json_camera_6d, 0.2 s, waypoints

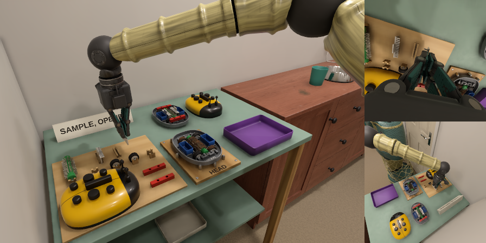R -184 24 682, 5 86 52, 85 -30 42, 2. Camera 1244, -1 -87 -49
{"arm": {"position": [-0.184, 0.024, 0.682], "rotation": [-0.519, -0.419, 0.745, 0.853, -0.304, 0.423], "gripper": 0.002}}

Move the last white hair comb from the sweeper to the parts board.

{"arm": {"position": [-0.206, 0.041, 0.673], "rotation": [-0.519, -0.419, 0.745, 0.844, -0.392, 0.367], "gripper": 0.000}}
